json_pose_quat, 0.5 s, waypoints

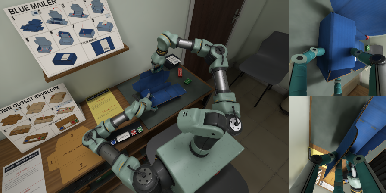R 579 -171 238, 20 21 -96, -97 15 -17, 0, tips 0 -7 146, 6 5 145, -3 6 145. L 472 -64 76, 43 -62 -66, 44 -50 75, 80, tips 0 44 147, 39 -22 147, -47 -28 150. Base. Camera -42 234 862, 57 -29 -77, -52 -85 -6
{"right": {"position": [0.579, -0.171, 0.238], "rotation": [0.148, -0.650, 0.745, 0.015], "gripper": 0.000, "thumb": [0.000, -0.007, 0.146], "index": [0.006, 0.005, 0.145], "middle": [-0.003, 0.006, 0.145]}, "left": {"position": [0.472, -0.064, 0.076], "rotation": [0.397, 0.859, 0.304, 0.107], "gripper": 0.080, "thumb": [0.000, 0.044, 0.147], "index": [0.039, -0.022, 0.147], "middle": [-0.047, -0.028, 0.150]}, "base": [0.000, 0.000, 0.000]}

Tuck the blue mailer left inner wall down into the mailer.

{"right": {"position": [0.580, -0.171, 0.233], "rotation": [0.146, -0.651, 0.745, 0.016], "gripper": 0.041, "thumb": [0.000, 0.023, 0.123], "index": [-0.026, -0.015, 0.112], "middle": [0.029, -0.017, 0.110]}, "left": {"position": [0.475, -0.064, 0.075], "rotation": [0.397, 0.859, 0.304, 0.106], "gripper": 0.093, "thumb": [0.000, 0.088, 0.139], "index": [0.033, -0.018, 0.146], "middle": [-0.034, -0.020, 0.150]}}
